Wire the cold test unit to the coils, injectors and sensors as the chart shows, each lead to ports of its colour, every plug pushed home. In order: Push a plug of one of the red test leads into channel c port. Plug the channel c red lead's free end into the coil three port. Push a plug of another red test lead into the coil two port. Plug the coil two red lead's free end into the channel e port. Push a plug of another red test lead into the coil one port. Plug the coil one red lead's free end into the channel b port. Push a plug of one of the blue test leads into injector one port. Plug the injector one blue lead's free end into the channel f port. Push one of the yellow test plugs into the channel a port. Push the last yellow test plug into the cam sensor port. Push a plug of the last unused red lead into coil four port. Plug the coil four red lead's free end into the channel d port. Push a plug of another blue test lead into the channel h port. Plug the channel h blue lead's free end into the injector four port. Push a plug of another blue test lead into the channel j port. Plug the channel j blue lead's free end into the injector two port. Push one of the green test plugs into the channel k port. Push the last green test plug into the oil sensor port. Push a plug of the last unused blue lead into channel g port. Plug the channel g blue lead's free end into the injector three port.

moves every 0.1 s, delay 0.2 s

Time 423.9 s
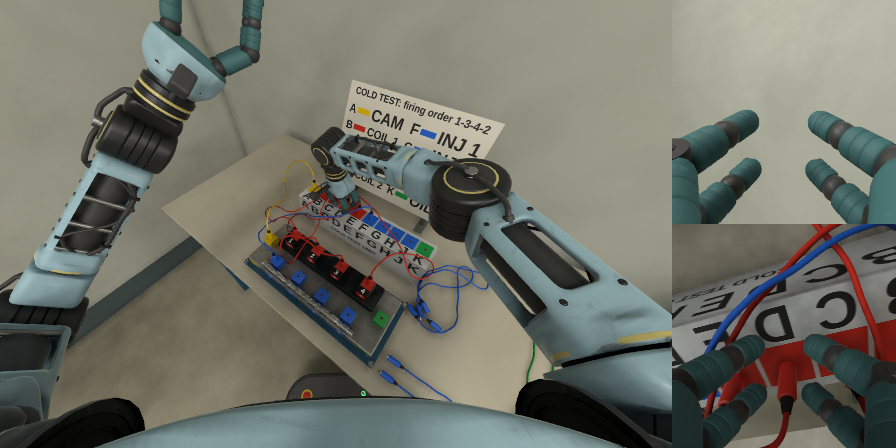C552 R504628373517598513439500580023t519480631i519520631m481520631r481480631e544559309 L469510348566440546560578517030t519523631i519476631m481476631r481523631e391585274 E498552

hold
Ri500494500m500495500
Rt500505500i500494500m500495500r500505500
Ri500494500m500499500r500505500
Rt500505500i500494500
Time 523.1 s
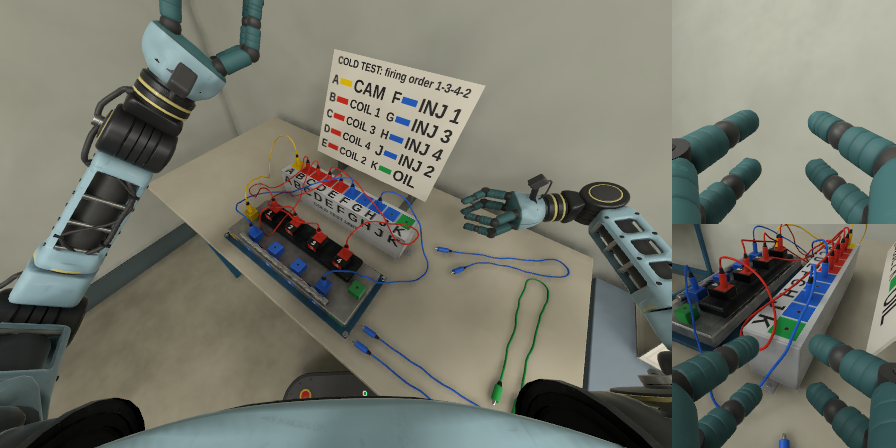C552 R577603341409535520521500598030t518477631i519523631m481523631r481477631e616583254 L469510348566440546559579517030t519523631i519476631m481476631r481523631e390585275 E498552

R499549498
R499552499500501499500
R499553498
R499550498
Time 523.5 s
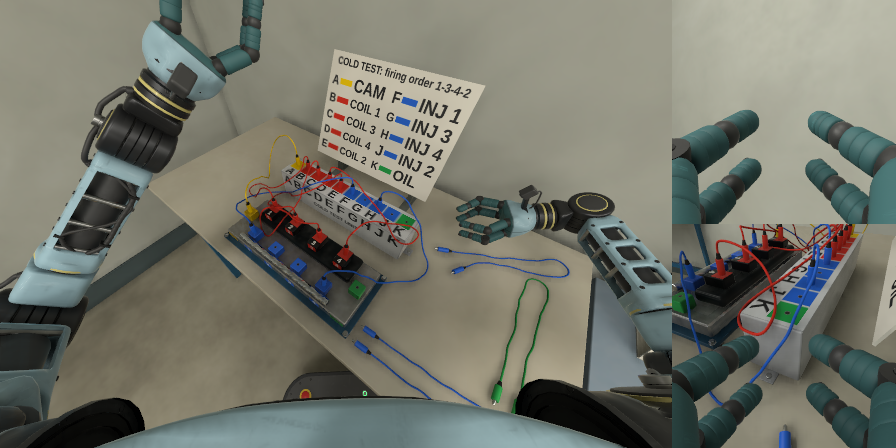C552 R578616341408535520521500598030t518477631i519523631m481523631r481477631e613588255 L469510348566440546559579517030t519523631i519476631m481476631r481523631e390585275 E498552

R499535498
R499519498
R499506499
hold
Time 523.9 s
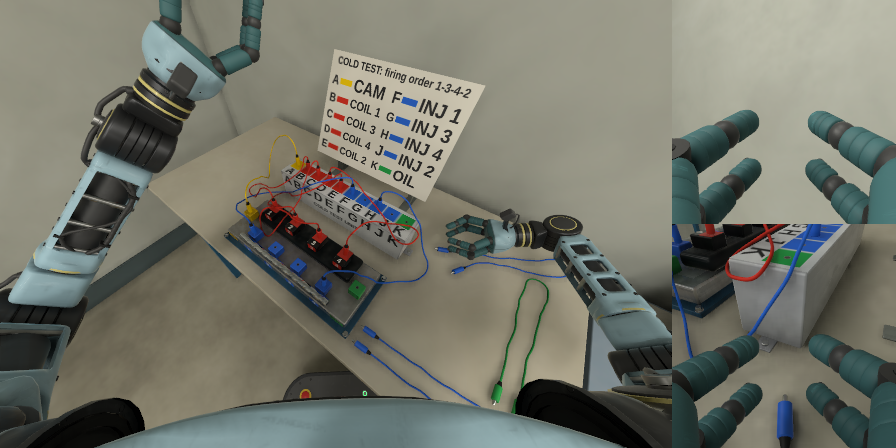C552 R577629341409535520522500598030t518477631i519523631m481523631r481477631e609593257 L469510348566440546559579517030t519523631i519476631m481476631r481523631e390585275 E498552

hold
hold
R503507499t500504500i500495500m500495500r500505500
R505515498
R506520498t500504500
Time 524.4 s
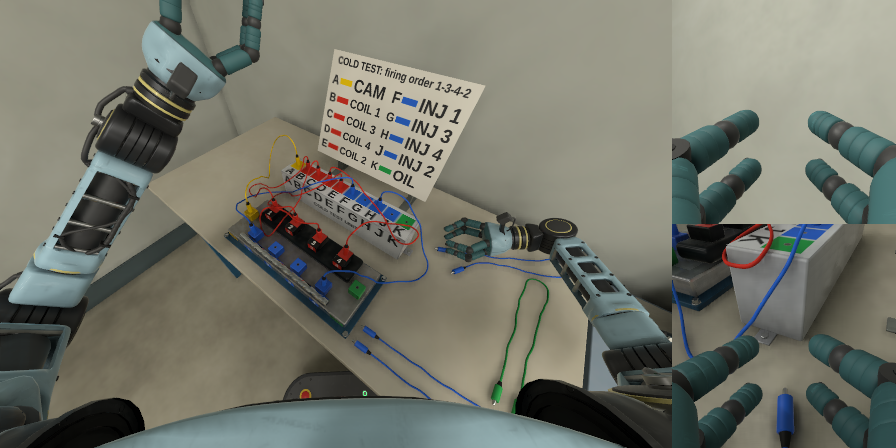C552 R577630341409536520522500598030t518477631i519523631m481523631r481477631e609593257 L469510348566440546559579517030t519523631i519476631m481476631r481523631e390585275 E498552

R504521499t500507498i500489497m500489497r500511497
R502516499t501500500i500499500m500499500r500501500
R500511499t500509497i500486495m500486495r500514495
R500505499t500498501i500503501m500504501r500496501
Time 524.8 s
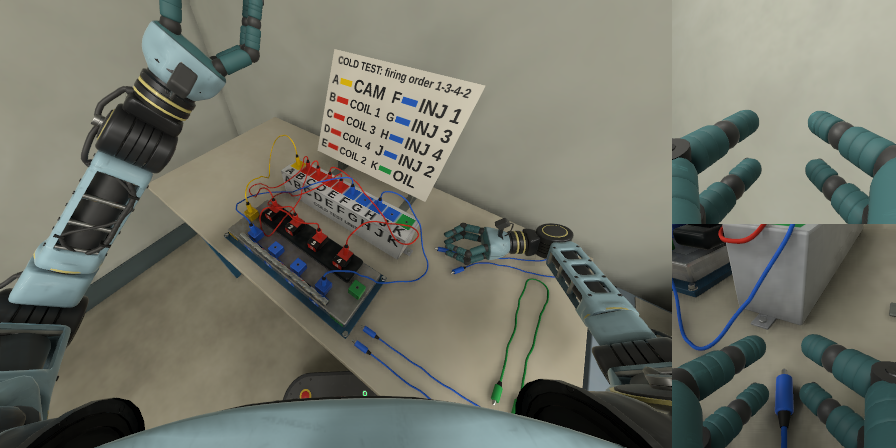C552 R579637340409536520522500598015t518484630i519515630m481515630r481485630e606595260 L469510348566440546559579517030t519523631i519476631m481476631r481523631e390585275 E498552

hold
Rm500506502r500494502
Rm500505502
Ri500502501r500496502
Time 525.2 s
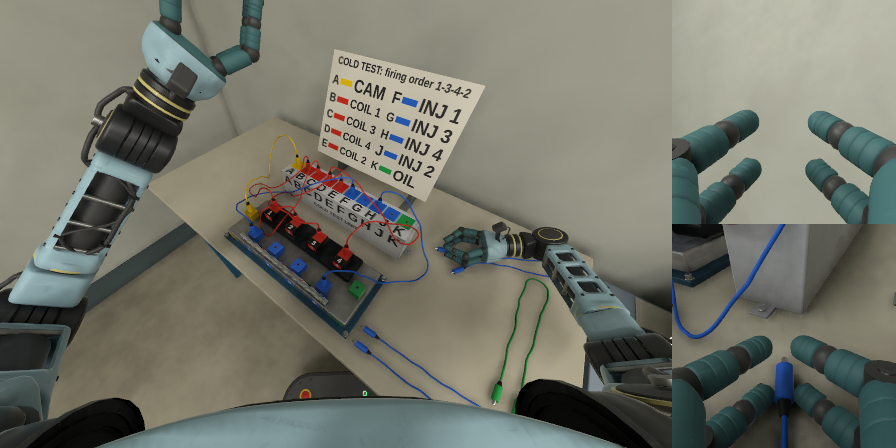C552 R580639340409536520522500598017t518483631i519516630m481516630r481484630e606596260 L469510348566440546559579517030t519523631i519476631m481476631r481523631e390585275 E498552

Rm500504501
hold
Rr500497501
Ri500499500m500501500r500499500
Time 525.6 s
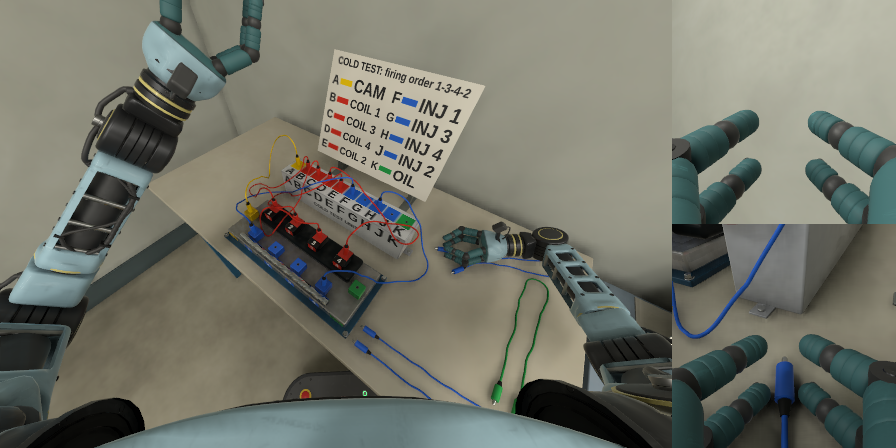C552 R580639341409536520522500598019t518482631i519518631m481519631r481482631e606596260 L469510348566440546559579517030t519523631i519476631m481476631r481523631e390585275 E498552

Rt500504500i500495500m500495500r500505500
hold
Rt500504500i500495500m500494500r500505500
Rt500504501i500495500m500494500r500506500
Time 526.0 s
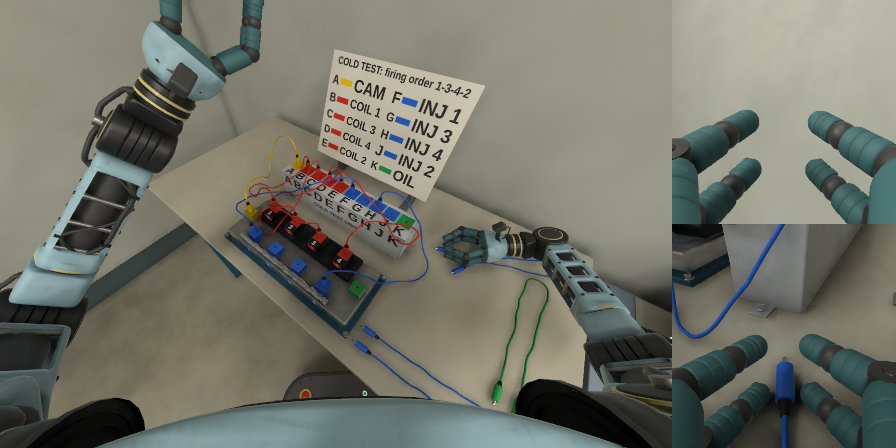C552 R580639341409536520522500598016t518484631i519516631m481518631r481483631e606596260 L469510348566440546559579517030t519523631i519476631m481476631r481523631e390585275 E498552

Rt500504501i500495500m500494500r500507500
Rt500505500i500495500m500494499r500507499
Rt500506500i500495500m500499499r500502499
Rt500506500i500495500
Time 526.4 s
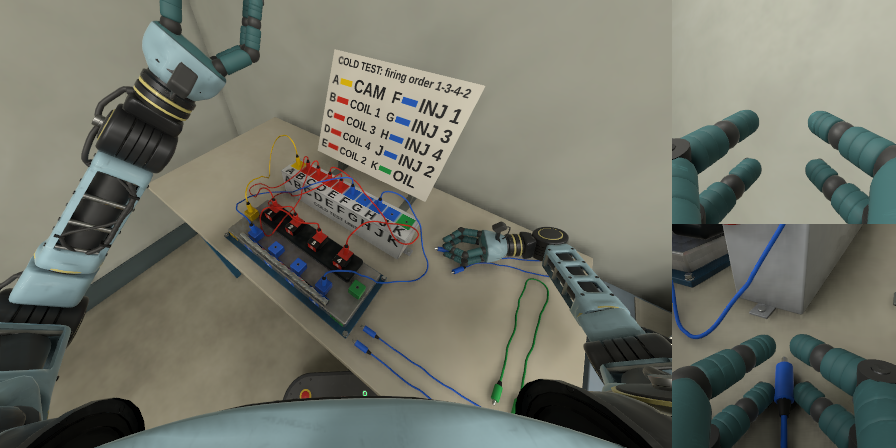C552 R580639341409536520522500598005t518489632i519510631m481514632r481486633e606596260 L469510348566440546559579517030t519523631i519476631m481476631r481523631e390585275 E498552

R499498499t500502499i500497498m500493497r500508497
R499494499t500504496i500492495m500487495r500514494
R500487499t500508494i500486492m500481492r500520491
R500478499t500510495i500485492m500479491r500522490
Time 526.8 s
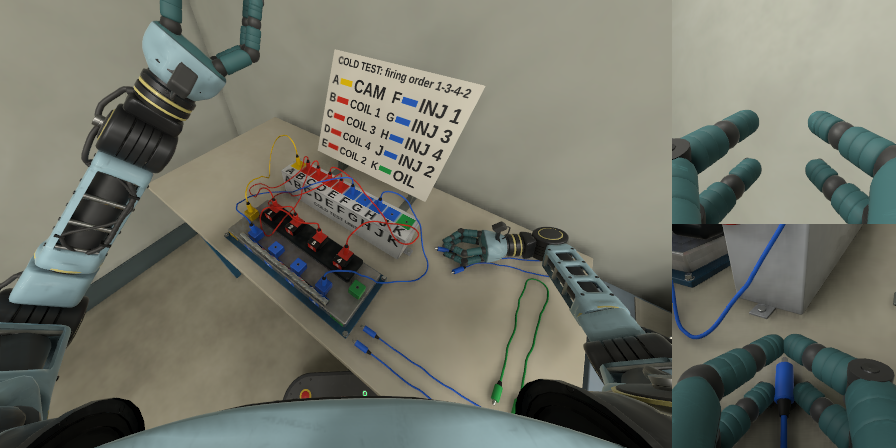C552 R579639340409536520522500598000t518493631i519507631m481513631r481487632e606595260 L469510348566440546559579517030t519523631i519476631m481476631r481523631e390585275 E498552

R499479498t500509496
R499486498
hold
R499498499500499500500
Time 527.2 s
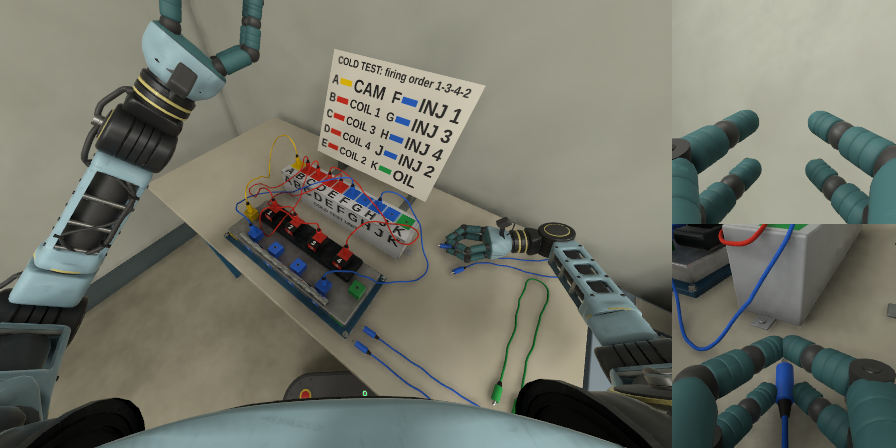C552 R579633340409536520522500598000t518494630i519505630m481513632r481488632e608594258 L469510348566440546559579517030t519523631i519476631m481476631r481523631e390585275 E498552

hold
R499499499
hold
R499497499501500500500
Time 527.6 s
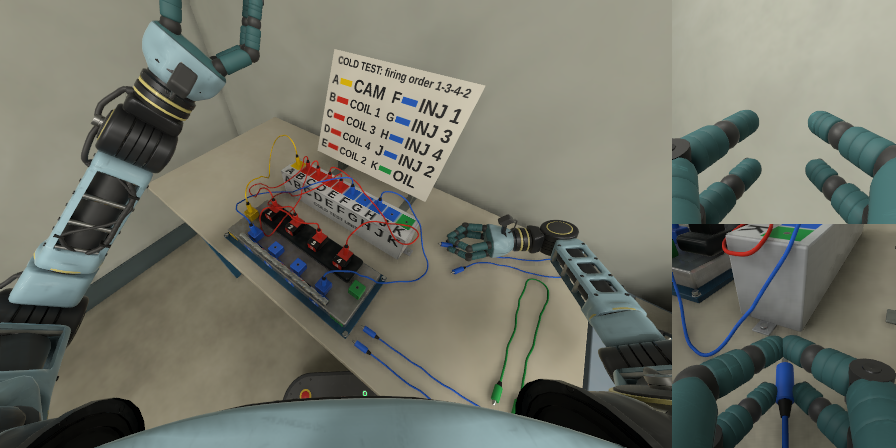C552 R579632340409536520521500598000t518494630i519505630m481513632r481488632e608594258 L469510348566440546559579517030t519523631i519476631m481476631r481523631e390585275 E498552

R497492498502500498500e506494495
R494485495504500495500
R488480492507499491500
R483478489510497488500
R478478488513496485500
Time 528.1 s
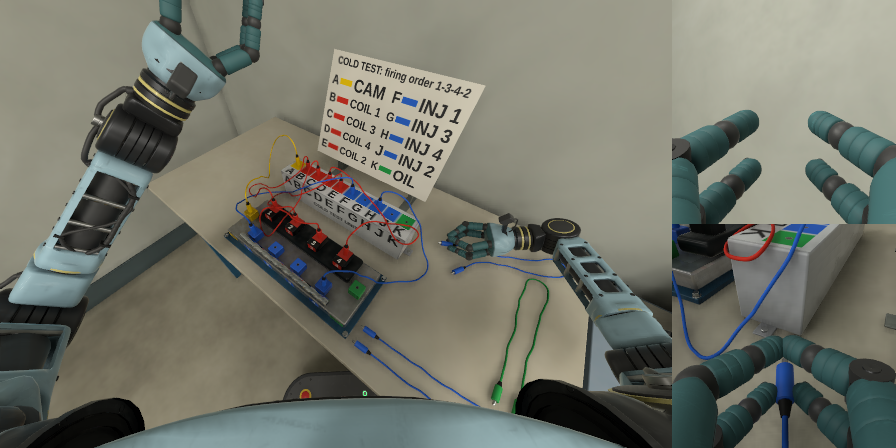C552 R578629340410539521521497598000t518494630i519505630m481513632r481488632e611591254 L469510348566440546559579517030t519523631i519476631m481476631r481523631e390585275 E498552

R475479487514495483500
R474479488514494482500
R474480489514493482500
R475480491513492482500
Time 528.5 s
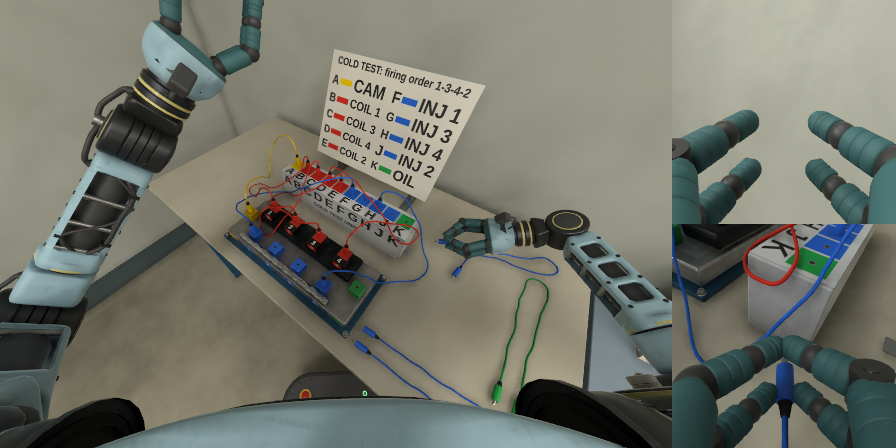C552 R571623336418552523515480597000t518494630i519505630m481513632r481488632e617584247 L469510348566440546559578517030t519523631i519476631m481476631r481523631e390585275 E498552

R476480492513492482500
R477480494512492481500
R477480495512491481500
R477481497511490481500
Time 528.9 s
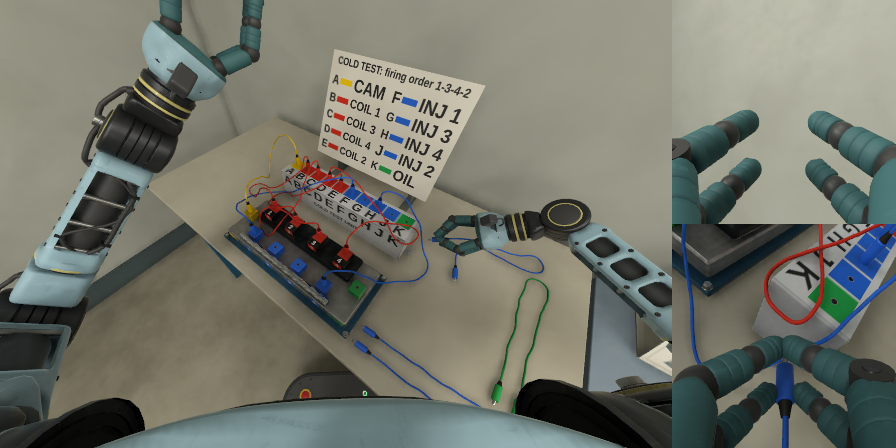C552 R562616334430567526498462592000t518494630i519505630m481513632r481488632e620576245 L469510348566440546559578517030t519523631i519476631m481476631r481523631e390585275 E498552

R478481498511490481500
R479482499510489481500
R480483500509489481500
R481485502508489481500
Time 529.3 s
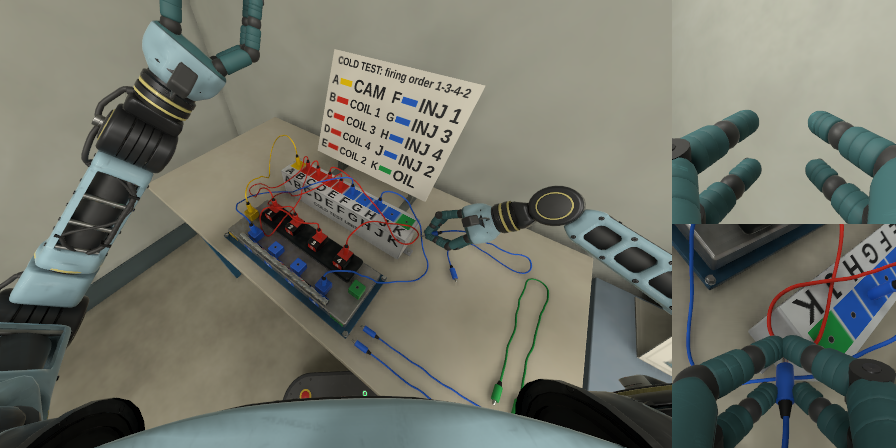C552 R556611333442577528480454587000t518494630i519505630m481513632r481488632e622569250 L469510348566440546559578517030t519523631i519476631m481476631r481523631e390585275 E498552

R481486505508489480500
R481487507507488480500
R481487508506487480500
R482487509505487480500
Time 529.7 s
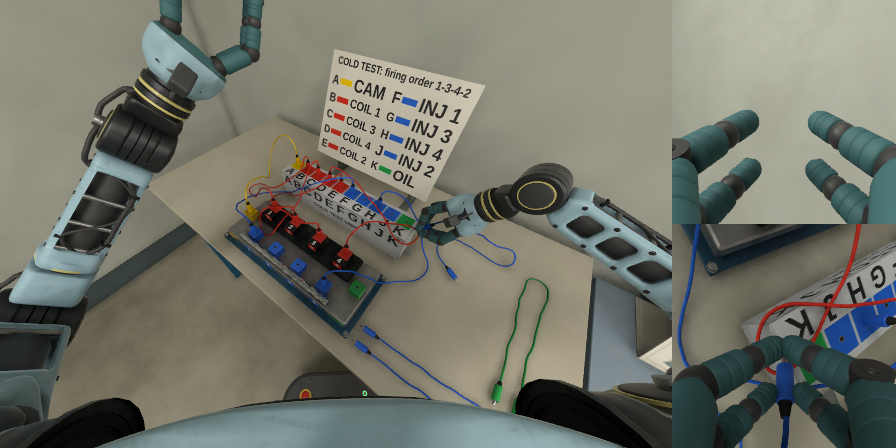C552 R550606335457586528459453578000t518494630i519505630m481513632r481488632e618575261 L469510348566440546559578517030t519523631i519476631m481476631r481523631e390585275 E498552

R482487510505487480500
R483487512504487480500
R484488513503486480500
R484488515502486480500
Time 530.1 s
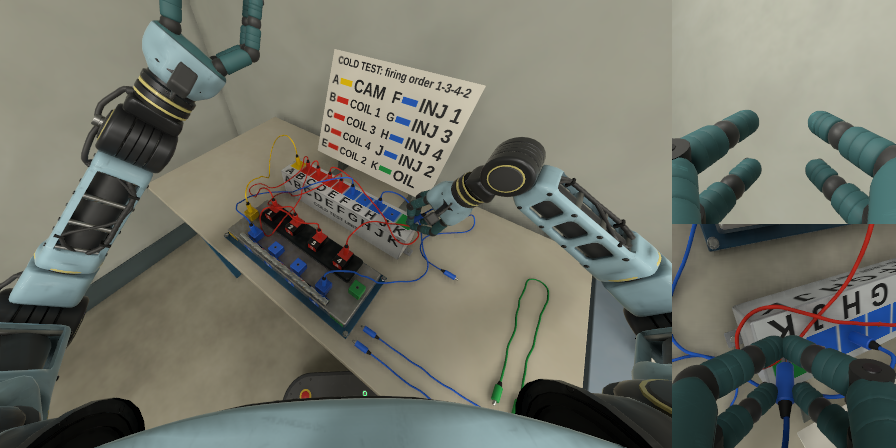C552 R545602338474592528437461568000t518494630i519505630m481513632r481489632e610580275 L469510348566440546559578517030t519523631i519476631m481476631r481523631e390585275 E498552

R485488516502486480500e471487540
R485488518501486480500e474477538
R486489518500486480500e477470534
R488494518500488482500e478470529
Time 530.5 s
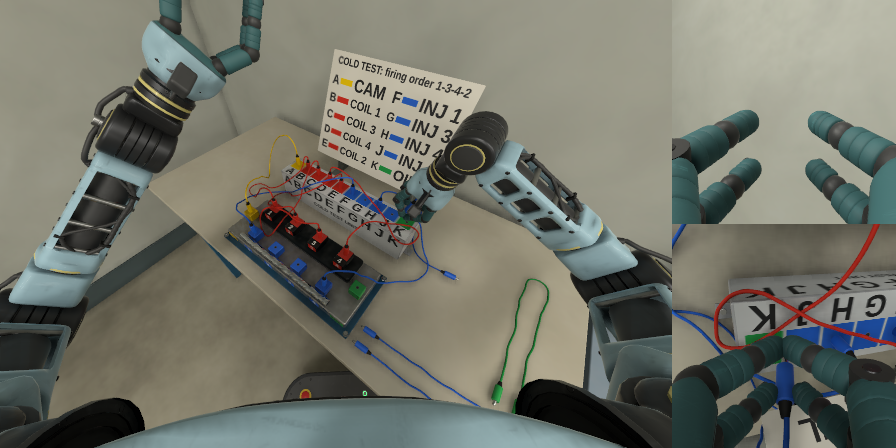C552 R540599343491596527420477555000t518494630i519505630m481513632r481489632e600576289 L469510348566440546560578517030t519523631i519476631m481476631r481523631e390585275 E498552

R491500516499489485500e482475522
R494507512499492489500
R496511508499494493500
R498509504500497496500
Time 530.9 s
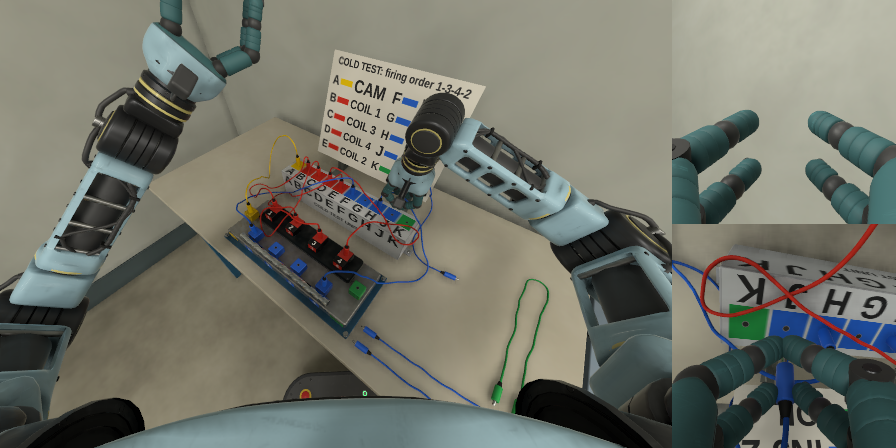C552 R536598350507596526410495543000t518494630i519505630m481513632r481489632e594568297 L469510348566440546560578517030t519523631i519476631m481476631r481523631e391585274 E498552

hold
hold
hold
hold
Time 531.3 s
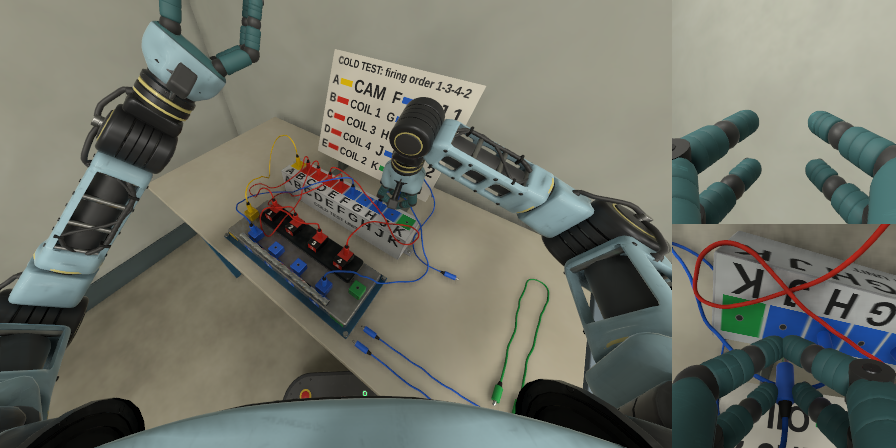C552 R536601351511596525408500539000t518494630i519505630m481513632r481489632e592568298 L469510348566440546559578517030t519523631i519476631m481476631r481523631e390585274 E498552

hold
hold
R501500499
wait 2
R501500499
R501507498t500516491i500476485m500469482r500531482
R501515498501501500500t500524484i500465471m500458468r500542468
R501522499t500525483i500464469m500457466r500543466
R502524499501501500500m500457466
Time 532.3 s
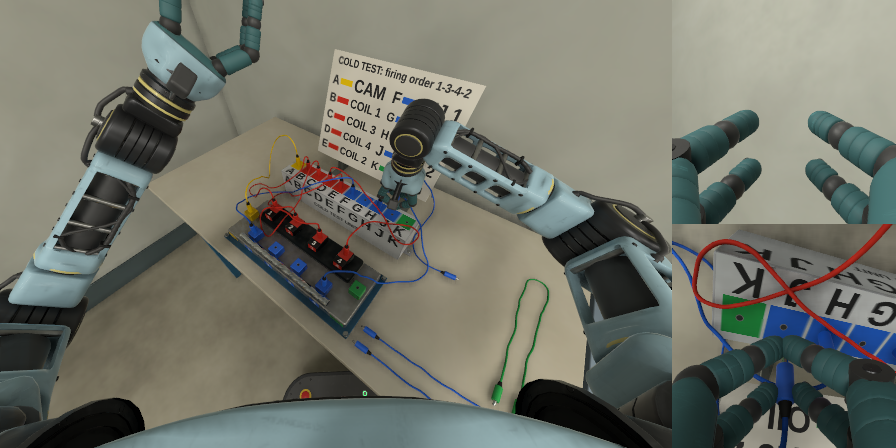C552 R536602351511596526408500539000t518495629i519505629m481512632r481489631e593569298 L469510348566440546559578517030t519523631i519476631m481476631r481523631e390585275 E498552

R502521499
R501516498
R500510499
R500507499
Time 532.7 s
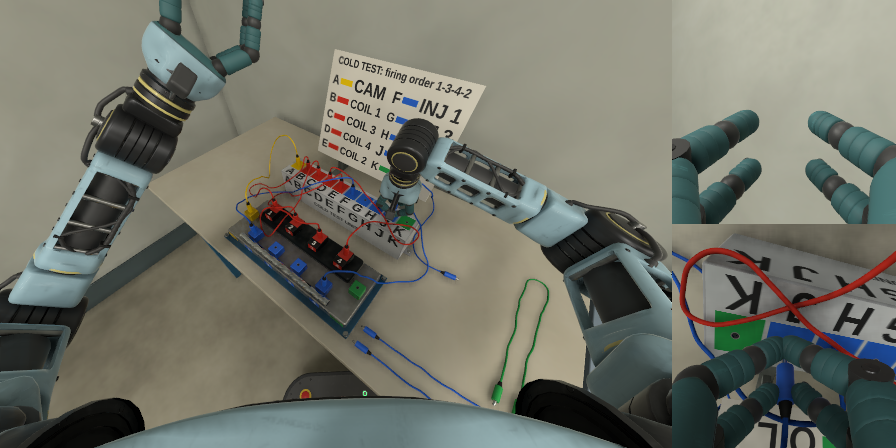C552 R536610351511596526409500541000t518495629i519504629m481512631r481490631e593572296 L469510348566440546559579517030t519523631i519476631m481476631r481523631e390585274 E498552

R500504499
hold
hold
hold
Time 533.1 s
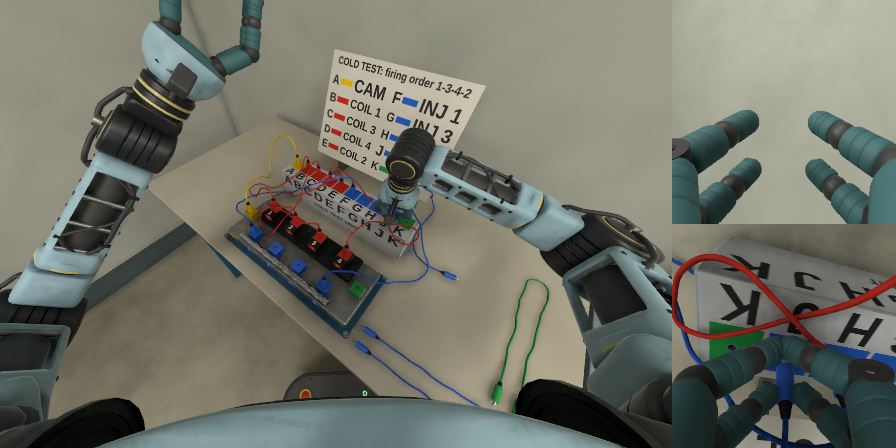C552 R536612351511596526409500540000t518495629i519504629m481512631r481490631e593573296 L469510348566440546559578517030t519523631i519476631m481476631r481523631e390585275 E498552

hold
R500502498
R500505498
R500507497
R500509497
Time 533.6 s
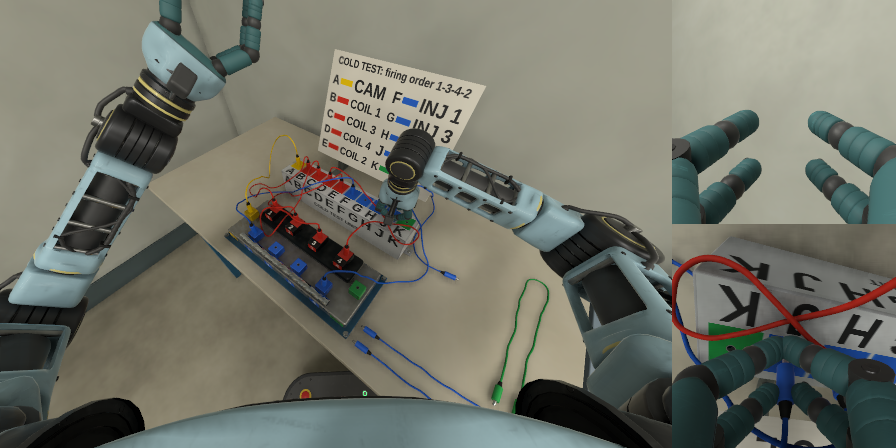C552 R536613351511596526409500540000t518495629i519504629m481512631r481490631e593573296 L469510348566440546559578517030t519523631i519476631m481476631r481523631e390585275 E498552

R500512497
R500513498
R500512499
hold
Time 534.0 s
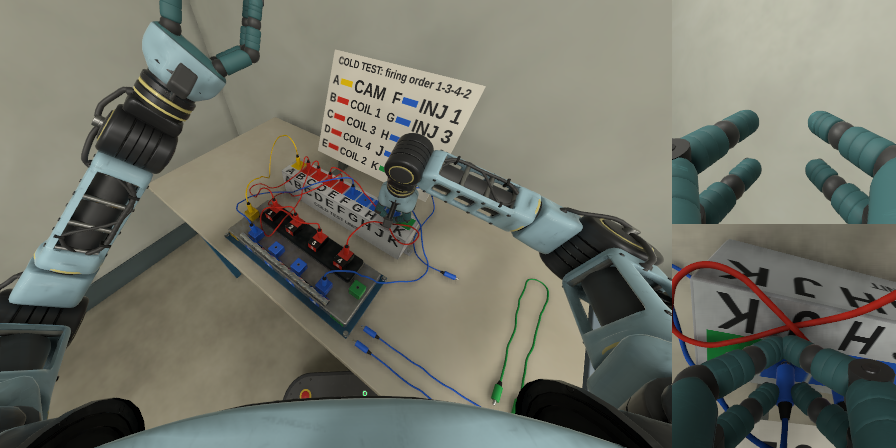C552 R536614351512595527409499540000t518495629i519504629m481512631r481490631e594574296 L469510348566440546560578517030t519523631i519476631m481476631r481523631e391585275 E498552

hold
hold
R502501500
R502496500
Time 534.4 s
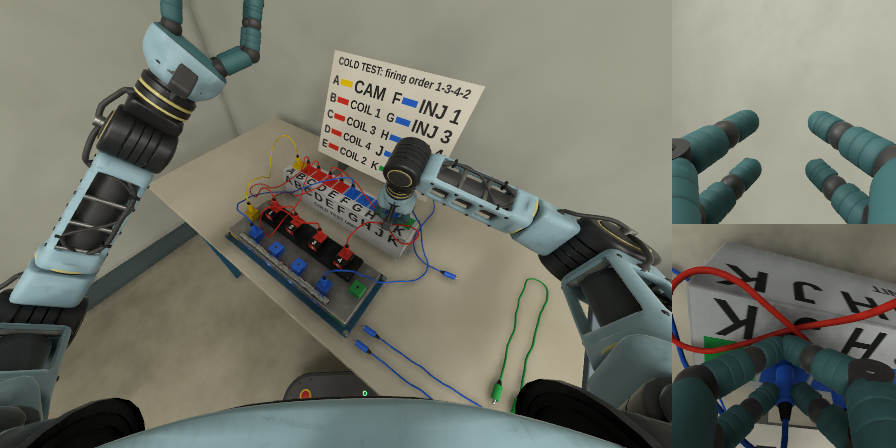C552 R536615352512595528409499540000t518495629i519504629m481512631r481490631e594574296 L469510349566440546560578518030t519523631i519476631m481476631r481523631e391585276 E498552

R502495500
hold
hold
hold
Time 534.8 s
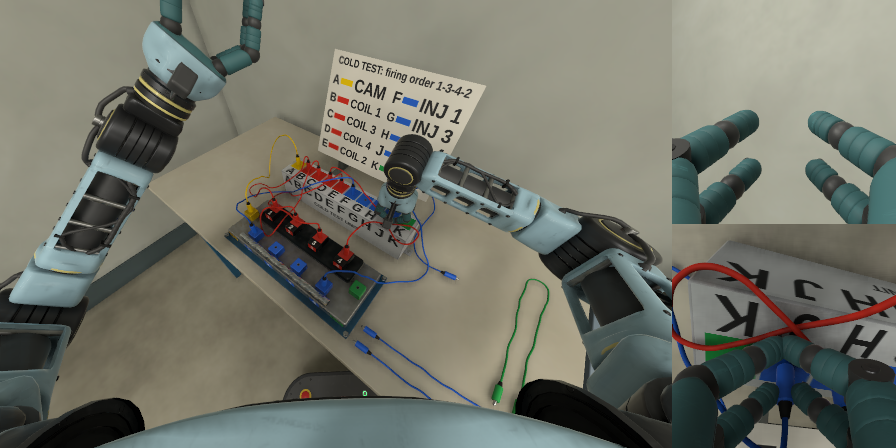C552 R536614351511596526409500540000t518495629i519504629m481512631r481490631e594573295 L469510348566440546559578517030t519523631i519476631m481476631r481523631e391585274 E498552

hold
R500497498
Rt500521486i500468474m500461471r500539471
Rt500507495i500485490m500478487r500521487
Rt500489501i500509500m500502498r500497498
Rt500483502i500519502m500511500r500488500
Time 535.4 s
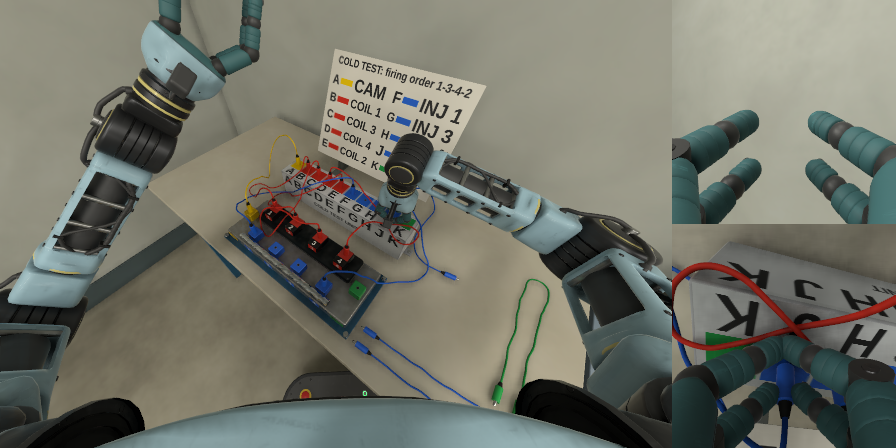C552 R536614351511596526409500540000t518495629i519504629m481512631r481489631e594573295 L469510348566440546559578517030t519523631i519476631m481476631r481523631e390585274 E498552

Rm500512500r500486500
Rm500511500
Rm500504500r500495500
hold
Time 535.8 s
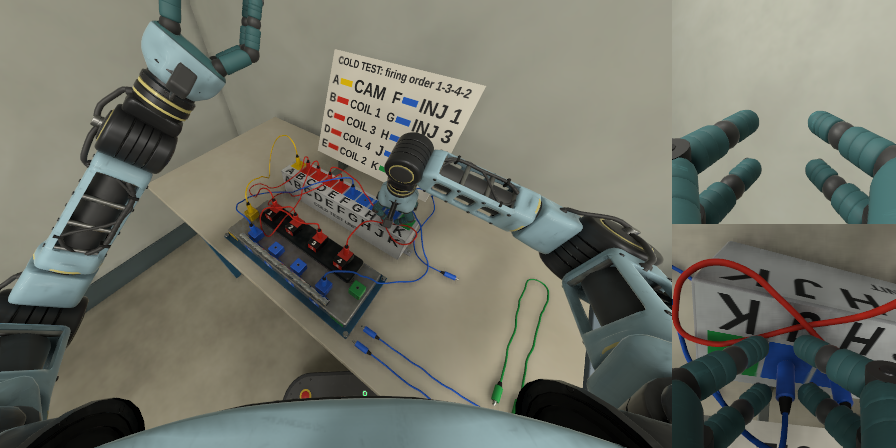C552 R536613351511596526409500540024t518479631i519519631m481522631r481479631e593573296 L469510348566440546559578517030t519523631i519476631m481476631r481523631e390585275 E498552

R499495495m500499500r500501500
R496485488t500499500
R492473480e502489503
R488461471e503477506
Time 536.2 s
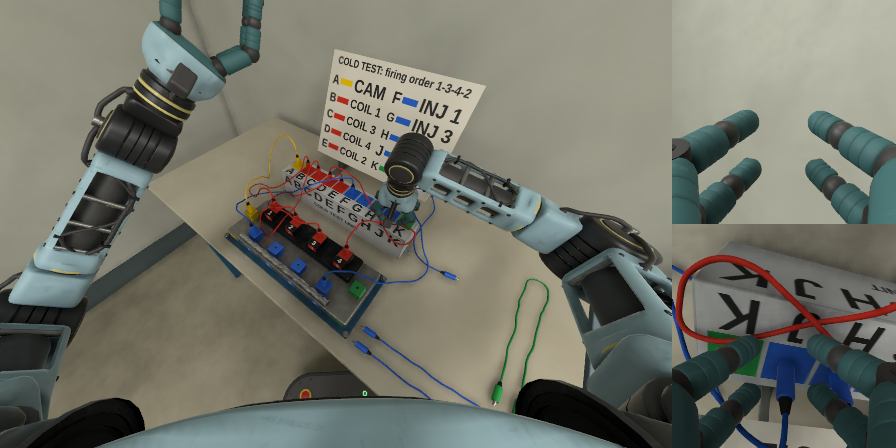C552 R536613350511596526409500540029t518478631i519523631m481524631r481476631e594573296 L469510348566440546559578517030t519523631i519476631m481476631r481523631e390585274 E498552

R487455466e504463508
R488452463499499499500e504454508
R493457465497496498500e504455505
R501467469495493496500e505462501
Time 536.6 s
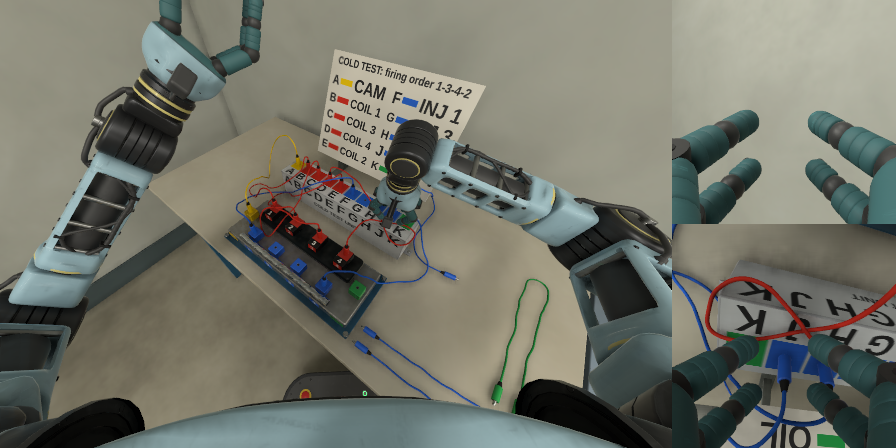C552 R532600341511596527408499540030t518477631i519523631m481524631r481477631e595563298 L469510348566440546560578517030t519523631i519476631m481476631r481523631e390585275 E498552

R511479475493489494500e509469495 Le500500500
R520490482491485492500e514471490
R526497486490482491500e517478487
R529501488489480491500e517480485
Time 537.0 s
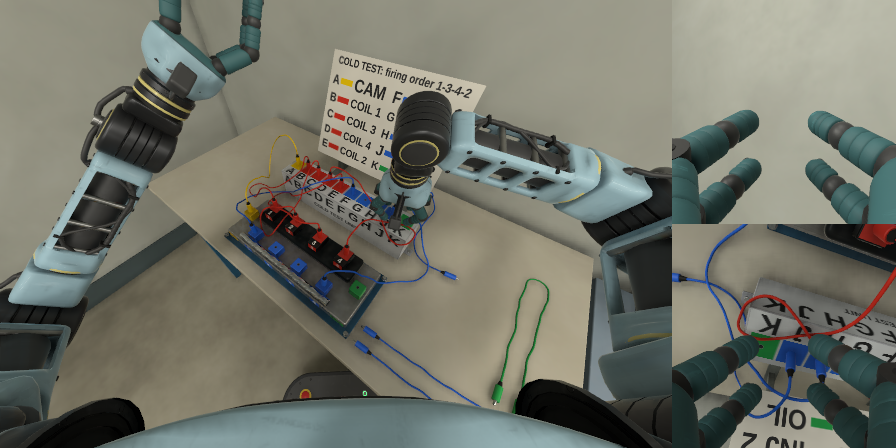C552 R532590331513596524405505532030t518477631i519523631m481524631r481477631e598551297 L469510348566440546560578517030t519523631i519476631m481476631r481523631e391585275 E498552

R530502489488480491500e515486486
R530503489488480492500e514491486
R530503489487480492500
R529503490487480493500
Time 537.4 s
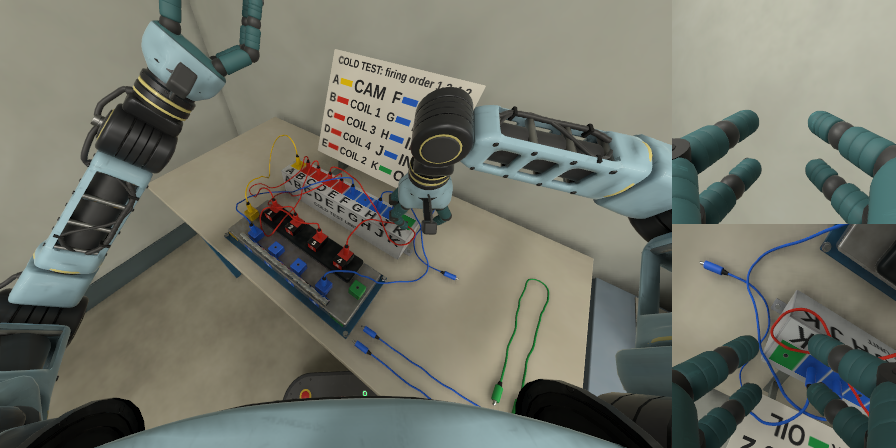C552 R542590327519597516402518508030t518477631i519523631m481524631r481477631e603545292 L469510348566440546559578517030t519523631i519476631m481476631r481523631e390585275 E498552

R529503490487480493500
R529503490487480493500e511499488
R529504490487480494500e512495486
R529503491487480494500
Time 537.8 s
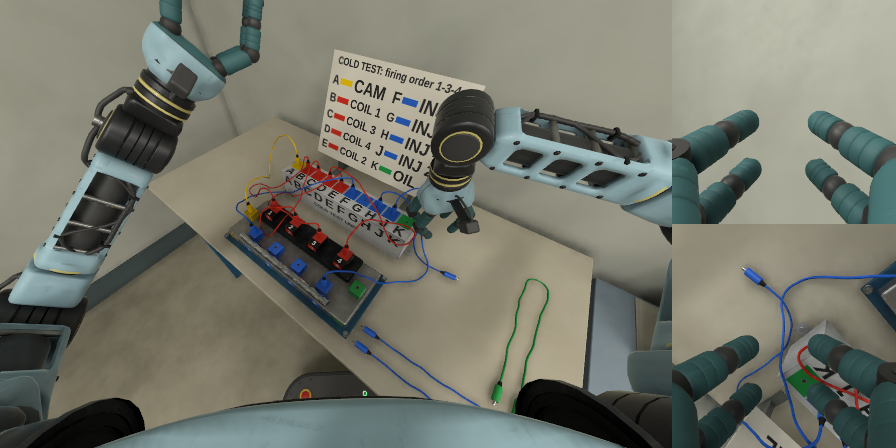C552 R552592324524597506405525481030t518477631i519523631m481524631r481477631e608546287 L469510348566440546559579517030t519523631i519476631m481476631r481523631e390585275 E498552

R529504491487480495500
R529505492486480495500
R528507492486481496500
R528510492486481496500
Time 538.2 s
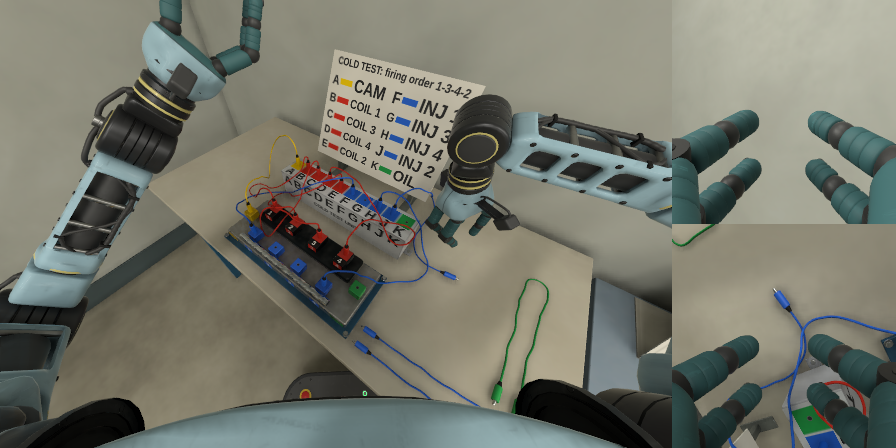C552 R563593321530595497416525452030t518477631i519523631m481524631r481477631e612545282 L469510348566440546559579517030t519523631i519476631m481476631r481523631e390585275 E498552

R528513492486481497500
R528515492485481497500
R528519492485481498500
R528525493485481498500
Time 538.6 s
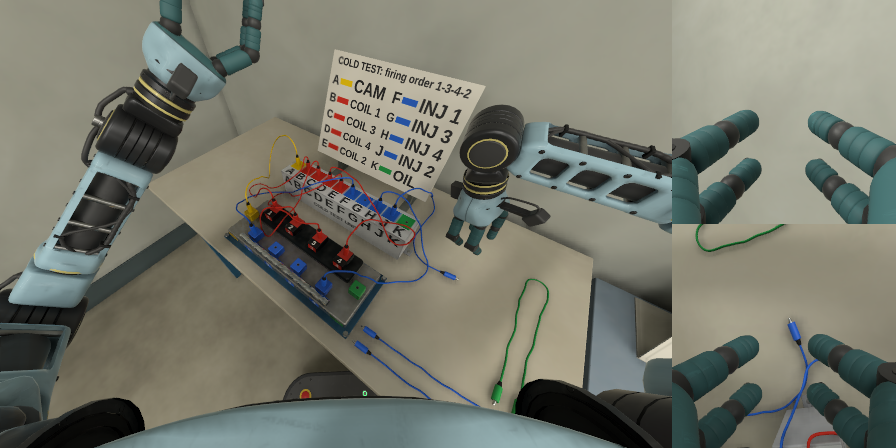C552 R572597318534593489428519434030t518477631i519523631m481524631r481477631e614548278 L469510348566440546559579517030t519523631i519476631m481476631r481523631e390585275 E498552

R525534494486482499500
R522544495487485499500
R516552495490489500500
R510558496494493500500e497512505
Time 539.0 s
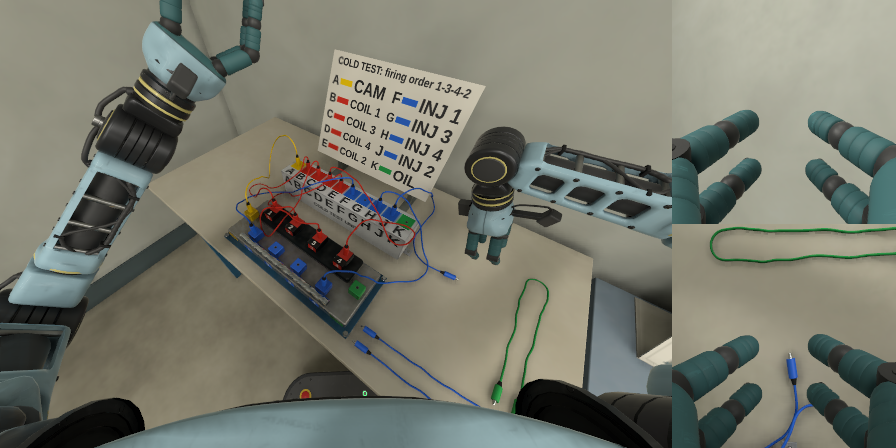C552 R581606316539590481444506417030t518477631i519523631m481524631r481477631e616551276 L469510348566440546559579517030t519523631i519476631m481476631r481523631e390585275 E498552

R505557497498496500500
R502549499
R500535499501499500500
R499519499
